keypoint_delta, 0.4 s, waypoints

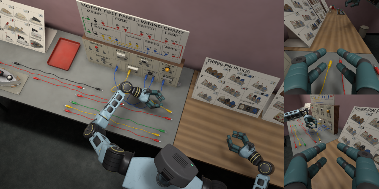R 505 1473 385, -57 29 77, 80 0 59, 22, tips 18 -19 131, 19 19 131, -19 19 131, -19 -19 131. L 141 1553 608, 89 37 -25, -27 0 -96, 22, tips 19 19 131, 19 -19 131, -19 -20 131, -19 19 131. Base. Camera 1682, 2 92 39, 100 -2 0

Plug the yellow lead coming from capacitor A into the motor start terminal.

R501500500496501497503501502t500500500i500500500m500500500r500500500 L574569518458512448484511447t500500500i500500500m500500500r500500500 B500500500
